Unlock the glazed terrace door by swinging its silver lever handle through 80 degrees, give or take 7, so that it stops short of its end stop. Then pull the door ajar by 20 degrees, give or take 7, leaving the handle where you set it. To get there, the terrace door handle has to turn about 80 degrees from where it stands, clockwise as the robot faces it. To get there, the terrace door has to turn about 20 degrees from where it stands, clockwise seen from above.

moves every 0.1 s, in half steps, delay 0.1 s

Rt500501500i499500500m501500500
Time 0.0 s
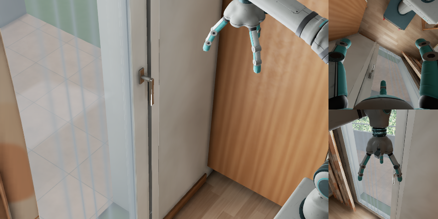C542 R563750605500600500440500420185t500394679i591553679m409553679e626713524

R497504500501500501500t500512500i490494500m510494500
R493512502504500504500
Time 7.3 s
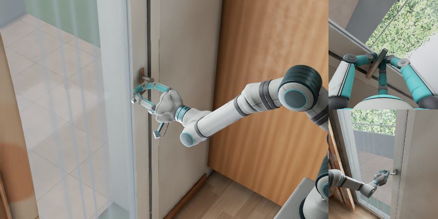C542 R481812624420500560490401487009t500471678i506502677m493502677e594733536

hold
hold
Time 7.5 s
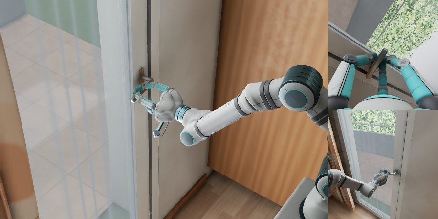C542 R481811624420500560491401489009t500471678i506502677m493502677e595733536

R501498496503500500500
R503500494504500498500
R504502493503500497500
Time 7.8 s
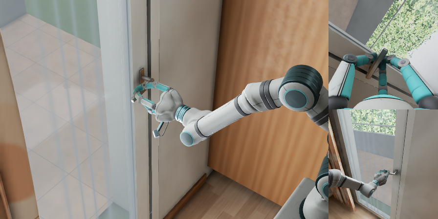C542 R481811623420500560491401488009t500471678i506502677m493502677e595733536

R508502491503502497500
R514502485
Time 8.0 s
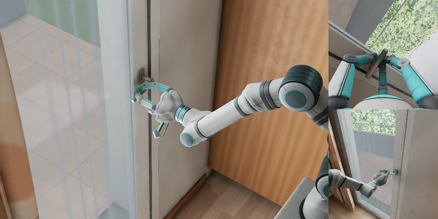C542 R481811623420500560490401487009t500471678i506502677m493502677e595733536

R518502481500502500500
R522502477500504500500
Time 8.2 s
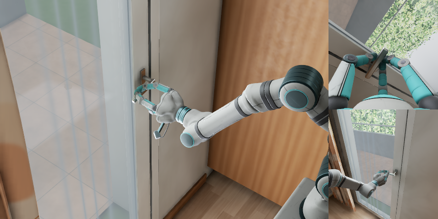C542 R482811622420500561490402486009t500471678i506502677m493502677e595733535

R526502472499506499500
R531502466499506499500
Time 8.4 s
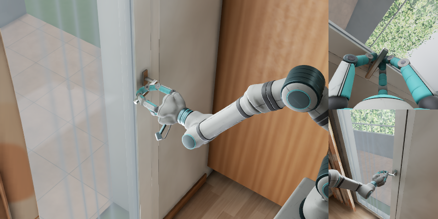C542 R485811620422499562490401486009t500471678i506502677m493502677e597731533

R537502461501506499500
R542502455501508499500
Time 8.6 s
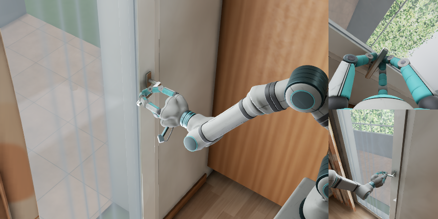C542 R488811617423500564489401487009t500471678i506502677m493502677e600730531

R544502450500510500500
R546502445500512500500e523480475
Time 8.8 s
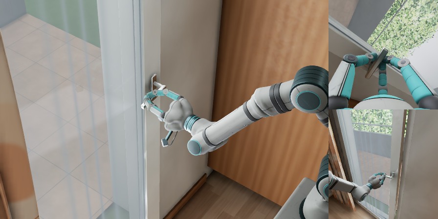C542 R491811613425500566489402487009t500471678i506502677m493502677e601729530

R548502440499512499500
R549502436499512499500
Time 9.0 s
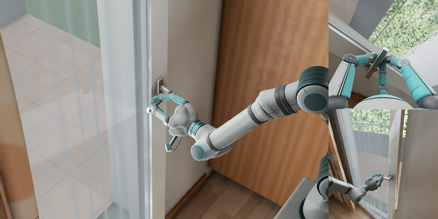C542 R497811608428499569488401487009t500471678i506502677m493502677e604727527

R549502436500512500500
R545502438500510500500
